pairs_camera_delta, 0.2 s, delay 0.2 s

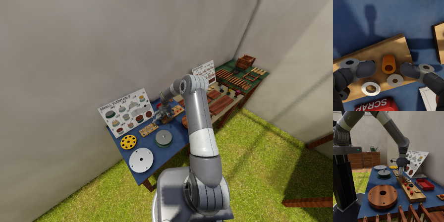R -11 68 1068, 0 66 75, -97 18 -16, 36, tips 0 -31 158, 30 125 157, 0 28 160, -30 125 157. Base. Camera 1703, 0 -66 -75

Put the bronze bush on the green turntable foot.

position x=-1 y=+7 z=+8 rotation rx=+0.1 ry=-0.1 rz=+0.0 grip=+1 thumb thumb_x=+0 thumb_y=+0 thumb_z=+0 index index_x=+0 index_y=+0 index_z=-1 middle middle_x=+0 middle_y=+0 middle_z=+0 ring ring_x=+0 ring_y=+0 ring_z=-1 | base forward=+0 left=+0 turn_left=+0.0
